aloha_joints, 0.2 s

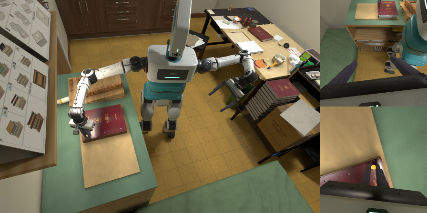R joints 55 75 -48 80 80 -96 -167, 434 -553 65, 0 0 -100, -22 -98 0, 17. L joints 55 106 -35 123 -41 80 -43, 307 293 258, 13 -58 -80, -93 -35 10, 128. Torso joints 375. Base. Camera 986 -248 1151, -58 14 -80, 8 99 12
[0.962, 1.855, -0.610, 2.151, -0.720, 1.392, -0.757, 1.00, 0.958, 1.313, -0.841, 1.388, 1.404, -1.670, -2.911, 0.14, 0.375, 0.000, 0.000, 0.000]

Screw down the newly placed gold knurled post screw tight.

[0.962, 1.856, -0.610, 2.151, -0.720, 1.392, -0.758, 1.00, 0.951, 1.307, -0.827, 1.387, 1.394, -1.681, -2.614, 0.00, 0.375, 0.000, 0.000, 0.000]
